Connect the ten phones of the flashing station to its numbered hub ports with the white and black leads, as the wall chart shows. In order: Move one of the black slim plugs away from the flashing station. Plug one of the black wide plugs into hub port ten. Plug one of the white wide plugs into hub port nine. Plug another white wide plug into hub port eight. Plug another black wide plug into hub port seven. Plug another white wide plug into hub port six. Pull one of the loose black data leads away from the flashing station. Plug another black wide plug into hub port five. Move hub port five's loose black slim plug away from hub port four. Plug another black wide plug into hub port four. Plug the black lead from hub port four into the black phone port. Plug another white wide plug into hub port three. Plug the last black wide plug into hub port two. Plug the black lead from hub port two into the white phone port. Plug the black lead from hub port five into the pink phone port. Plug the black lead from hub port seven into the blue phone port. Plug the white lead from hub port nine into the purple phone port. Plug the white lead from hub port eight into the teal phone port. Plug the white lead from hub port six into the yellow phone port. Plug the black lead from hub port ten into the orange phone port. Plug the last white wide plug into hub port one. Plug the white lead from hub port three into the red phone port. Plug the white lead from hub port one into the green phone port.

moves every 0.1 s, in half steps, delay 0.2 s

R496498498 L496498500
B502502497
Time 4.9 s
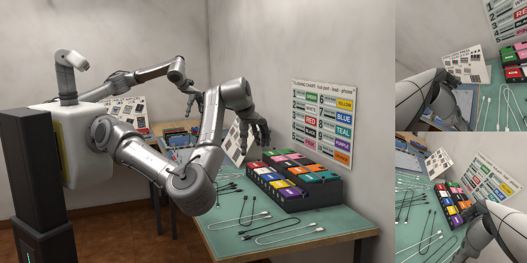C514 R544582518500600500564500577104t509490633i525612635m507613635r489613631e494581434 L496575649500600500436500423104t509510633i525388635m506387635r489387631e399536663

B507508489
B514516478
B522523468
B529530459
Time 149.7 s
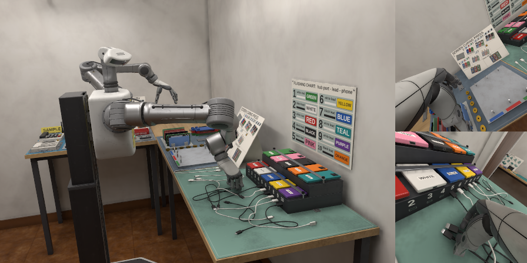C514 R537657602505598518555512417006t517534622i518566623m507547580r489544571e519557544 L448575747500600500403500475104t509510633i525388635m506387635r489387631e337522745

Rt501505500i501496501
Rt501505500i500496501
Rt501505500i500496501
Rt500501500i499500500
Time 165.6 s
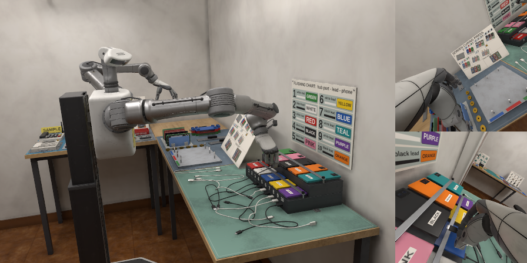C514 R578629593511599507518505402000t519545623i519559624m507548568r489546560e520548550 L448575747500600500403500475104t509510633i525388635m506387635r489387631e337522744

Rt500505498
hold
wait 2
R499498496511504504500
R501498494524508505500
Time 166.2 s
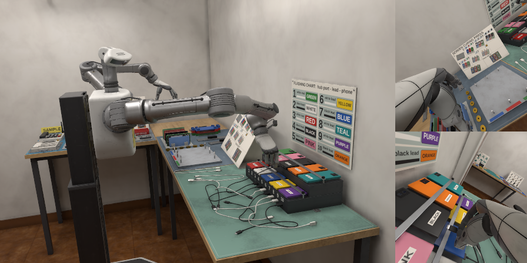C514 R578629593510599507518505402000t519545623i519559624m507547571r489545563e520548550 L448575747500600500403500475104t509510633i525388635m506387635r489387631e337522744

R502498491528510506500t500505498i500495498m500500501r500500501
R502498489526508506500t500505498
R503498495517504504500t500505498
R506500499t500505498
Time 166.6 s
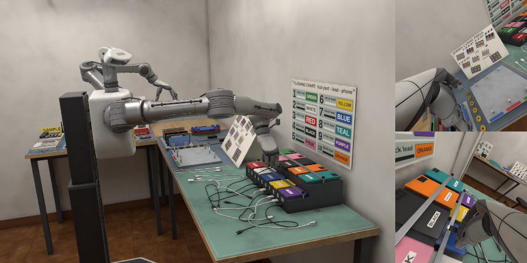C514 R578629593509598517514516402000t519545623i519559624m507547571r489545563e519549545 L448575748500600500403500475104t509510633i525388635m506387635r489387631e337522744

R506500501t500505498
R504498501t500505498
R504498499502500500500
R506498499t500505498i501495497
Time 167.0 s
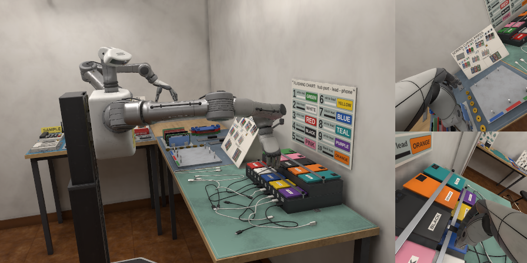C514 R580629593507596527510526404000t519545623i519559624m507547572r489545564e519550543 L448575747500600500403500475104t509510633i525388635m506387635r489387631e337522744

Rt500506498i501494497m500501500
R504498499t500507497i501493496m500501498r500500499
Rt500507497r500501498
Rt501508496i502492495m500501497r500501497
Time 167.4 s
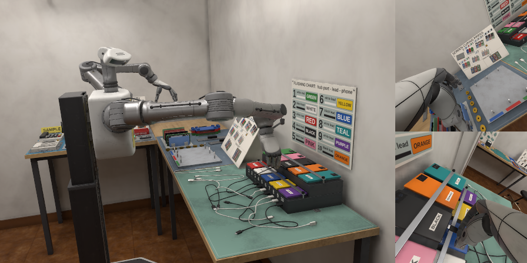C514 R580629593506596527510527404000t519545623i519559624m507547572r489545564e519551543 L448575747500600500403500475104t509510633i525388635m506387635r489387631e337522745

Rt500509496i502491495
Rt500509496
Rt500509496m500500499r500500499
Rt500509496
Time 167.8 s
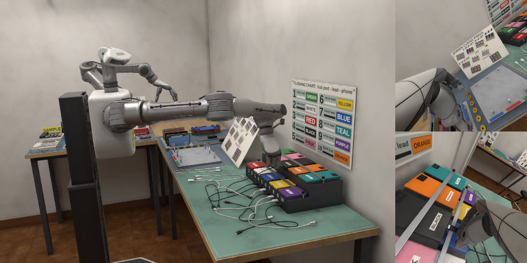C514 R580629593506596527510527404000t519545623i519559624m507549569r489546561e519551543 L448575747500600500403500475104t509510633i525388635m506387635r489387631e337522745

R506498499t500509496
R510498500t500509496
R517498502t500509496
R519496502t500509496
R516498500t500509496
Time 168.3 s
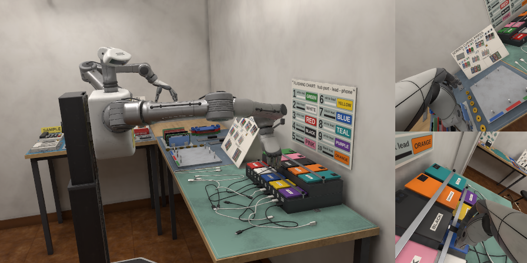C514 R581629594506596527510527404000t519545623i519559624m507549568r489546560e519551543 L448575747500600500403500475104t509510633i525388635m506387635r489387631e337522745

R515498501
R513498501
R508498498
R501498498
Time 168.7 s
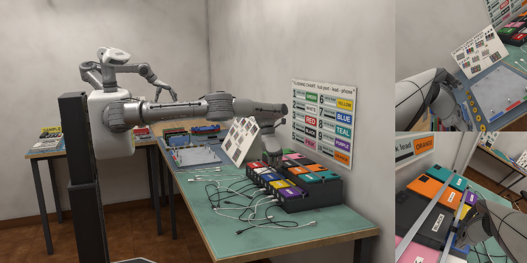C514 R582629594506596527510527404000t519545623i519559624m507549568r489546560e519552545 L447575747500600500403500475104t509510633i525388635m506387635r489387631e337522745

R497498497
R493498496
hold
Rt501508497i501492496
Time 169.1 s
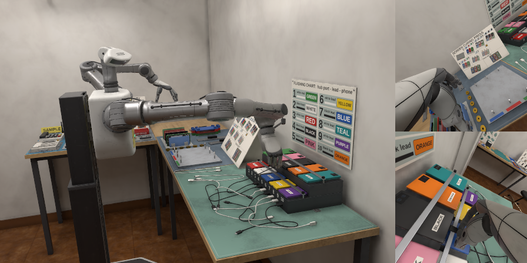C514 R582629594507596527511527404000t519545623i520559624m507549568r489546560e519551544 L448575747500600500403500475104t509510633i525388635m506387635r489387631e337522745

Rt501505498i501495498
Rm500499502r500499502
Ri501496498m500499503
Rr500499503
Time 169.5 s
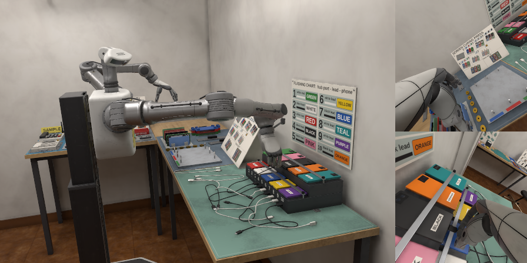C514 R581629593507596528511527404000t519545623i519559624m507549568r489546560e519551543 L448575747500600500403500475104t509510633i525388635m506387635r489387631e337522744

Rt500503498i500497498r500500501
Rt500501500i500499500m500500499r500500499
Rt500499500i500501500
hold
Rt499495500i499504500m500499504r500499504
Rt499492500i499506500m500500507r500499506
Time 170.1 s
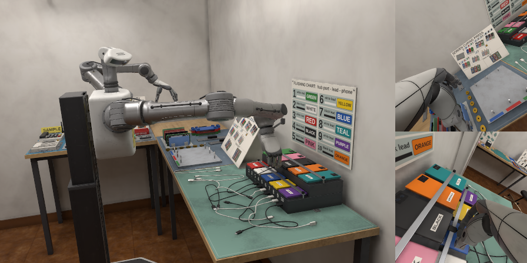C514 R581629593507596527511527404000t519545623i520560624m507548570r489545562e519551543 L448575747500600500403500475104t509510633i525388635m506387635r489387631e337522744

Rt499491500i499508500m500499507r500499506
Ri499504499m500500502r500499505
Rm499500502r500499504
Rm499500503
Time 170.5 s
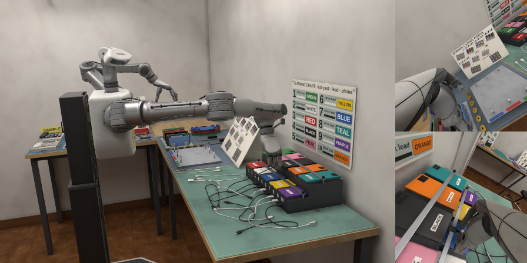C514 R581629593507596527510527404004t517536623i519567624m507547576r489544568e519551543 L448575747500600500403500475104t509510633i525388635m506387635r489387631e337522744

Rm500500502
Rm500500503
hold
R495490497
R489480498500504500500
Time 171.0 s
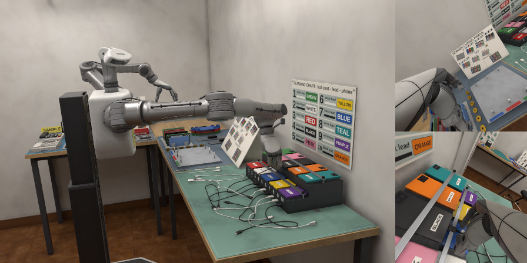C514 R581629593507596527510527404006t517535623i518567624m507546579r489543571e519551543 L448575747500600500403500475104t509510633i525388635m506387635r489387631e337522744

R472470503498520500500m500501500
R453466509496542501500
R441480520496568499500e505490528
R435498530494588501500
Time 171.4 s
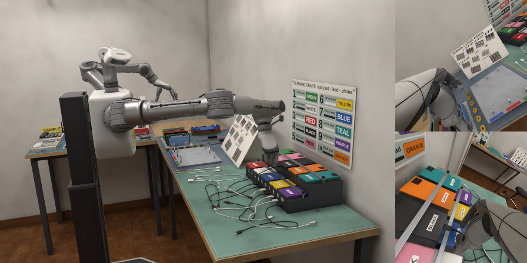C514 R577624594510596526500526403006t517535623i518567624m507547580r489543571e518549542 L448575747500600500403500475104t509510633i525388635m506387635r489387631e337522744

R434510534493598504500
R435510536495602503500
R434510534495602505500
R434510532496600507500
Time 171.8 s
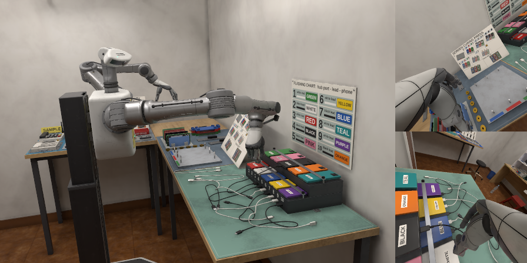C514 R564624600522597511441522422007t517535623i518567624m507547580r489543571e520549549 L448575748500600500403500475104t509510633i525388635m506387635r489387631e337523744

R434510534498600509500
R436510534500602508500
R438510531500602508500
R437510529502602508500
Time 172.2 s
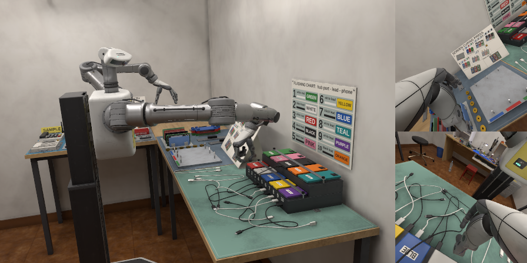C514 R550626607519598491403518483007t517535623i518567624m507547580r489543571e521557551 L448575747500600500403500475104t509510633i525388635m506387635r489387631e337523744

R437510529504600507500
R437510529506602507500e478516425
R439510529508602506500
R439508529510602506500
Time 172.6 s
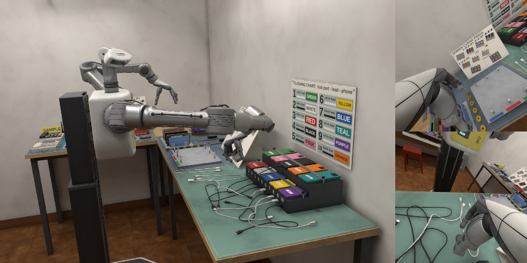C514 R536628614505598482417514554007t517535623i518567624m507547580r489543571e518563541 L448575747500600500403500475104t509510633i525388635m506387635r489387631e337523744

R437508527510602506500
R440508525511596504500
R455504517509568502500
R472500511507538503500
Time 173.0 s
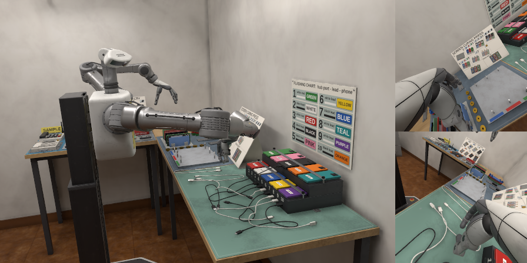C514 R523631620490599488477509597007t517535623i518567624m507547580r489543571e513562525 L448575747500600500403500475104t509510633i525388635m506387635r489387631e337523744

R483502508504524501500e497478497
R487504505504522499500e500466502 Le505494503
R484502504504522499500e500464508
R482502504502520500500e503460512 Le503494503
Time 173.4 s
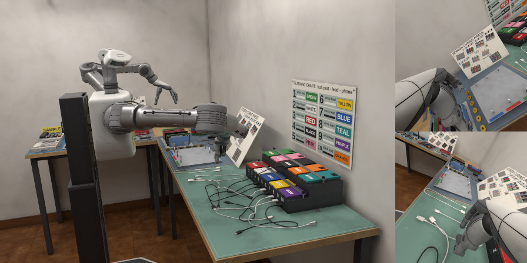C514 R517632623486599495506506600007t517535623i518567624m507547580r489543571e510557520 L448575747500600500403500475104t509510633i525388635m506387635r489387631e337524745

R478504509502518501500e509422539
R478500511502518501500e511372571
R483502506502522500500e504362594
R484512504501522498500e501384609
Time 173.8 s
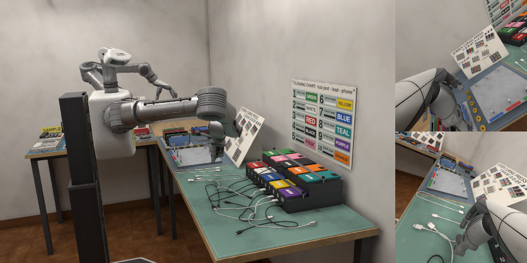C514 R514632625485599499520504598007t517535623i518567624m507547580r489543571e511545524 L448575747500600500403500475104t509510633i525388635m506387635r489387631e337523745

R479528505500520498500
R473538508500518500500e508458613
R470538513502518500500e514504567
R473540508501514498500e521542518
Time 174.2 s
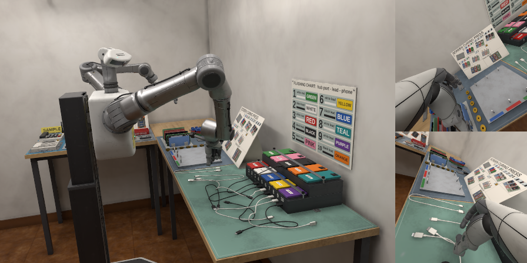C514 R509637628486599502536503593007t517535623i518567624m507547580r489543571e512520547 L448575748500600500403500475104t509510633i525388635m506387635r489387631e337523745

R478542503500508498500e521554501
R484532502e516544498
R488516503
hold
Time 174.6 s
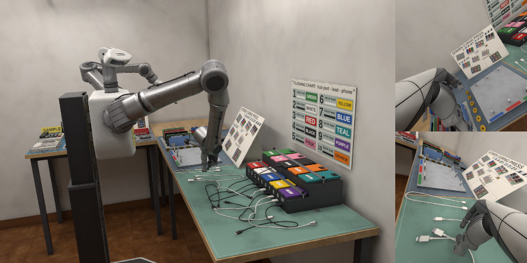C514 R505644630486599503544503590007t517535623i518567624m507547580r489543571e515524555 L448575747500600500403500475104t509510633i525388635m506387635r489387631e337523745

hold
hold
hold
R495506503
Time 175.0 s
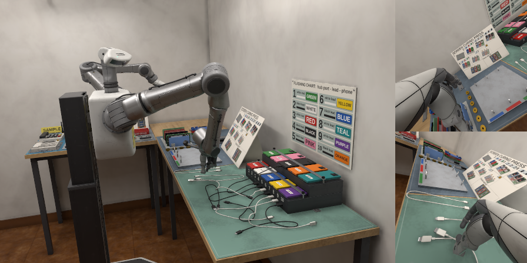C514 R504646630487599504544503590007t517535623i518567624m507547580r489543571e516527556 L448575748500600500403500475104t509510633i525388635m506387635r489387631e337523745

R489514513500498500500e508522515
R483528523500496500500e513542513
R479536525502494500500e516556508
R485534516e514550505
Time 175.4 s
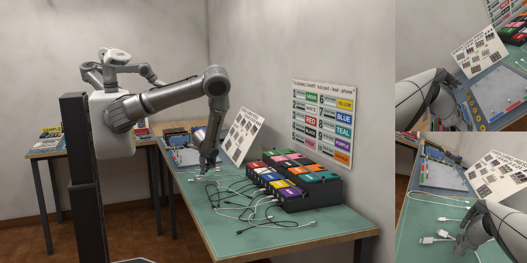C514 R502649633486599503543503590007t517535623i518567624m507547580r489543571e517529557 L448575747500600500403500475104t509510633i525388635m506387635r489387631e337523745

R493524504e508538498
R495514495e504526491
R496506491e501518487
R496504491e501514485
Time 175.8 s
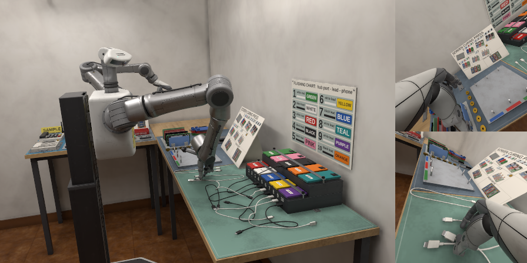C514 R500655636486599504541502591007t517535623i518567624m507547580r489543571e519539559 L448575747500600500403500475104t509510633i525388635m506387635r489387631e337523745

R496506491t500499500e501514487
R496508491
R493510489
R493508489t499496502
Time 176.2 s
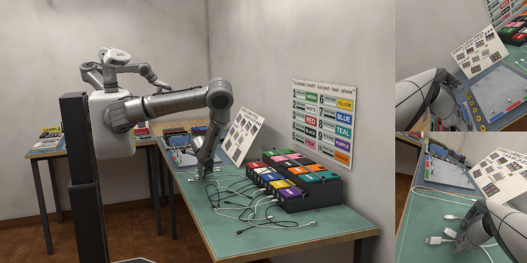C514 R500656634486599504541502591004t518537621i518567624m507547580r489543571e520541556 L448575747500600500403500475104t509510633i525388635m506387635r489387631e337523745

R493508489t499494503e501514487
R493508489t498492503e501518485
R493506489t498491504e500516484
Rt498489505e500514492
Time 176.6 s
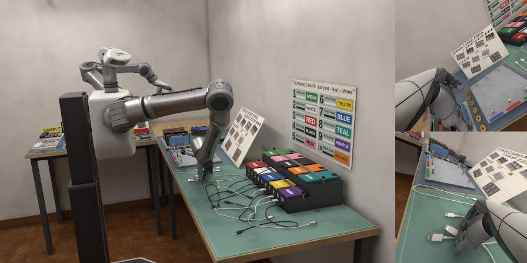C514 R499657633486599504541502591001t518540619i518567624m507547580r489543571e520543554 L448575748500600500403500475104t509510633i525388635m506387635r489387631e337523745

R497506495t498489505
hold
hold
hold
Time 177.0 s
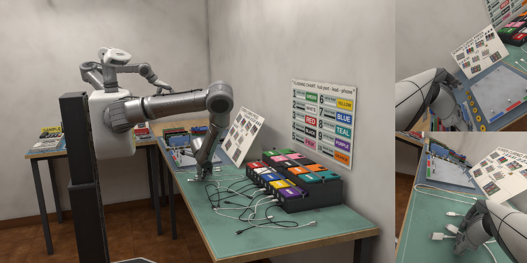C514 R499657632486599504541502591006t517536621i518567623m507547580r489543571e520544552 L448575747500600500403500475104t509510633i525388635m506387635r489387631e337523745

R497504497
R497498497
R497486497t499493503
R494478493500492500500
R487474491500478500500t500501500
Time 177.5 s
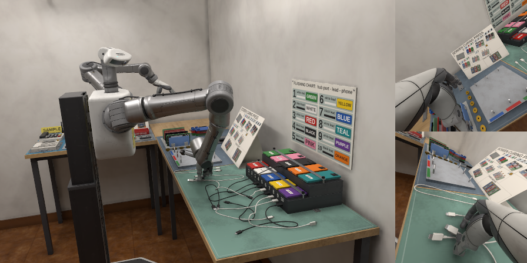C514 R499657633486599504541502591006t517535622i518567623m507547580r489543571e520544552 L448575747500600500403500475104t509510633i525388635m506387635r489387631e337523745

R481478490500468500500t501505498
R479486491500462500500
R479492491500462500500
R484494492500470500500
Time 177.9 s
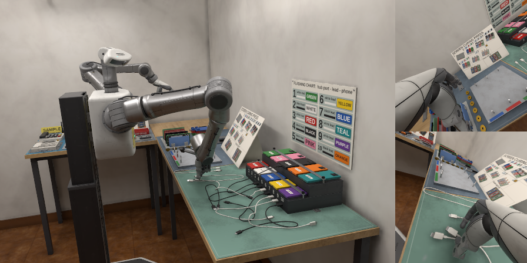C514 R497653631486599502531502595011t516530624i518567623m507547580r489543571e518540549 L448575747500600500403500475104t509510633i525388635m506387635r489387631e337523745

R490496494500482502500t500501500
R495496497500492502500
R497498497
hold
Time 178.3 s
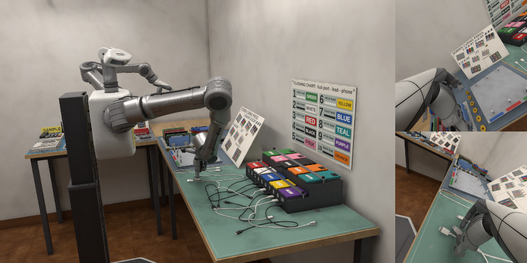C514 R493651630486599499506502600007t517534622i518567623m507547580r489543571e518540547 L448575747500600500403500475104t509510633i525388635m506387635r489387631e337523745

hold
hold
R491506496500502500500
R483512496500504500500
R483522496500504500500
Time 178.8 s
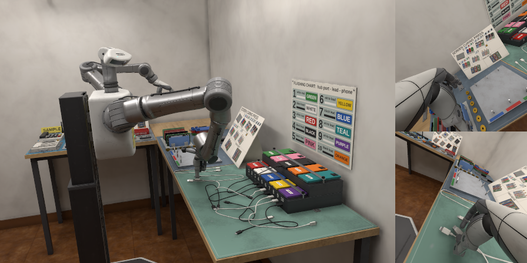C514 R493651629486599498505502600007t517534623i518567623m507547580r489543571e518540546 L448575747500600500403500475104t509510633i525388635m506387635r489387631e337523745

R487528497500504500500
R493524496
R497516495
Ri499502503
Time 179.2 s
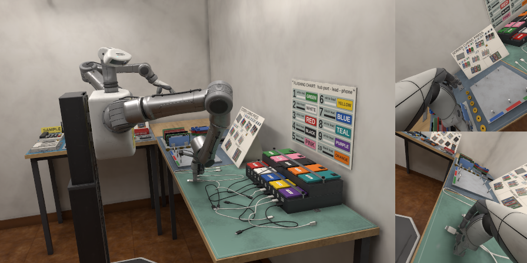C514 R490655629486599498508503600007t517534623i518567623m507547580r489543571e519544548 L448575747500600500403500475104t509510633i525388635m506387635r489387631e337523745

hold
Ri499504505
Ri499504506
Ri498505506
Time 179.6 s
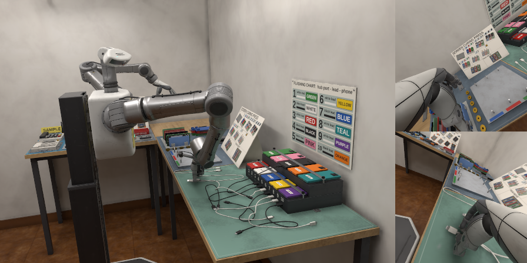C514 R490656629486599499508502600005t517534623i519564620m507547580r489543571e519545548 L448575747500600500403500475104t509510633i525388635m506387635r489387631e337522745

R497512495i498506507
Ri498507507
R498510490i498508507
R497508486i498510507
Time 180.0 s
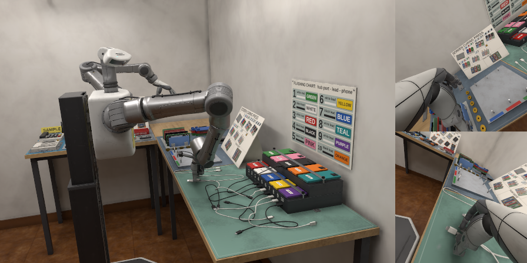C514 R490656629486599499508502600005t517534623i519564621m507547580r489543571e519545547 L448575747500600500403500475104t509510633i525388635m506387635r489387631e337522745

R497508486i498510506
R497512488i498509505
R498516490
R498520492i498508504
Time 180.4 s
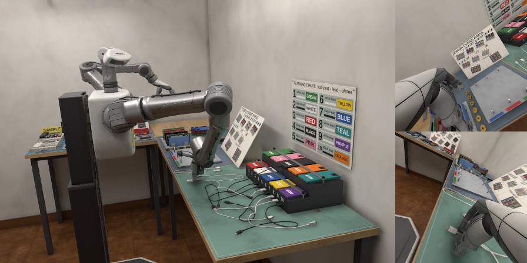C514 R490655628486599500508502600006t517534623i518566624m507547580r489543571e519545546 L448575747500600500403500475104t509510633i525388635m506387635r489387631e337523745

hold
hold
hold
R501506496t500502500i499502502
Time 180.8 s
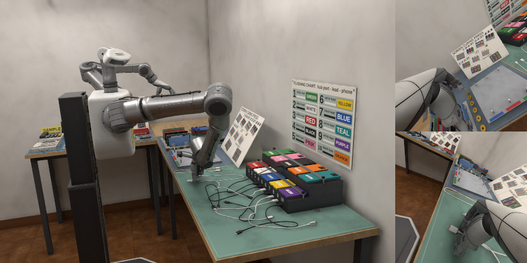C514 R489656628486599500508501600006t517534623i518566623m507547580r489543571e519545545 L448575747500600500403500475104t509510633i525388635m506387635r489387631e337522745

R503498495494500501500t500505499i500498500m500500499r500500499
R503496495t501508497i501493497m500500496r500500497
R500498498t500501500i500499500m500500501r500500501
Rt500498501m500500502
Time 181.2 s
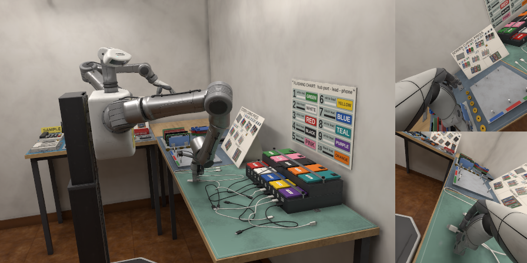C514 R490655628486599498508503600003t517537622i518565624m507547579r489543570e519544546 L448575747500600500403500475104t509510633i525388635m506387635r489387631e337523745

Rm500500502r500500502
Ri500501500m500500501
Rt500499500
hold
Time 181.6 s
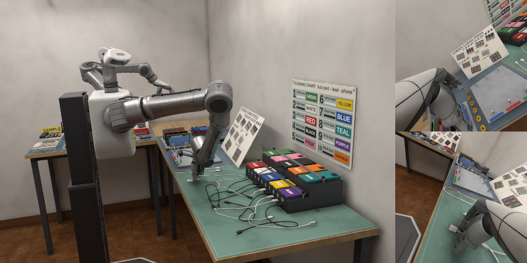C514 R490655628486599497508504600003t517537622i518565624m507547580r489543571e519543547 L448575747500600500403500475104t509510633i525388635m506387635r489387631e337523745

hold
R488498501t500498500i500501500
R476502504500498500500t499496500i499504500
R474514504500496500500e506514523
R478524503502496500500e507524519
